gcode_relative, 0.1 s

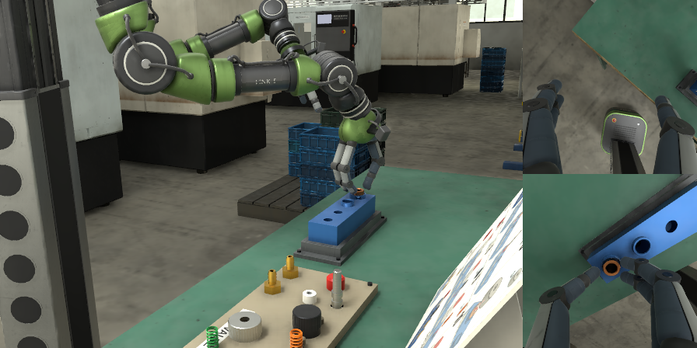R 571 -74 90, -1 -3 -100, -87 -50 2, 28, tips 0 -23 145, 12 23 147, -12 22 146. L 507 237 219, 37 7 -93, 8 -100 -4, 126, tips 0 75 145, 12 -74 147, -12 -74 147. Base. Camera 376 -1107 397, 0 97 -26, 100 -1 -3

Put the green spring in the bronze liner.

T1 G91 G1 X0.0 Y-0.4 Z9.1 A0.3 B-0.7 C0.0 S28.7
